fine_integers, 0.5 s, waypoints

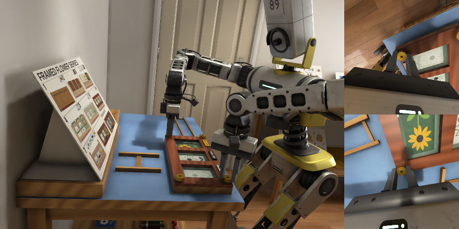R 435 -134 52, 0 0 -100, 27 96 0, 23. L 383 211 53, 0 0 -100, 64 -77 0, 23. Base. Camera 783 739 403, -36 -89 -28, -93 34 10
43528,-13390,5226,4289,31102,12,2280,38298,21123,5288,-29524,-10655,28,2285,0,0,0

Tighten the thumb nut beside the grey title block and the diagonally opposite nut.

43596,-13388,5182,20372,23889,-5,1492,38298,21123,5288,-30604,6922,11,1497,-29,-3,-3
